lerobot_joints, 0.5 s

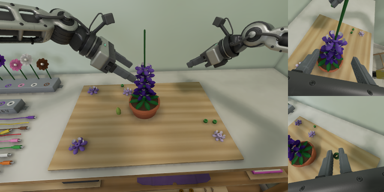R joints 106 69 -110 96 -72 37 -18, 562 -292 193, 60 44 -67, 60 -80 0, 14. L joints 112 20 -120 79 -20 42 -65, 514 -47 218, 1 -74 -67, -100 -1 0, 76. Torso joints 340. Base. Head -11 42. Camera 122 -16 460, 73 -14 -67, -19 -98 0
{"right_j1.pos": 105.6, "right_j2.pos": 68.8, "right_j3.pos": -109.8, "right_j4.pos": 96.1, "right_j5.pos": -72.0, "right_j6.pos": 37.4, "right_j7.pos": -17.8, "right_grip.pos": 13, "left_j1.pos": 112.1, "left_j2.pos": 20.2, "left_j3.pos": -120.2, "left_j4.pos": 79.3, "left_j5.pos": -20.0, "left_j6.pos": 42.3, "left_j7.pos": -64.9, "left_grip.pos": 69, "t1.pos": 339.8, "forward.pos": 0.0, "left.pos": 0.0, "turn_left.pos": 0.0, "pan.pos": -11.1, "tilt.pos": 42.0}

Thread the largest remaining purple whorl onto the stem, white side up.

{"right_j1.pos": 116.1, "right_j2.pos": 65.9, "right_j3.pos": -104.4, "right_j4.pos": 106.2, "right_j5.pos": -74.8, "right_j6.pos": 48.2, "right_j7.pos": -3.5, "right_grip.pos": 11, "left_j1.pos": 108.7, "left_j2.pos": 37.0, "left_j3.pos": -122.9, "left_j4.pos": 92.8, "left_j5.pos": -24.2, "left_j6.pos": 44.4, "left_j7.pos": -77.1, "left_grip.pos": 69, "t1.pos": 341.0, "forward.pos": 0.0, "left.pos": 0.0, "turn_left.pos": 0.0, "pan.pos": -11.1, "tilt.pos": 42.0}
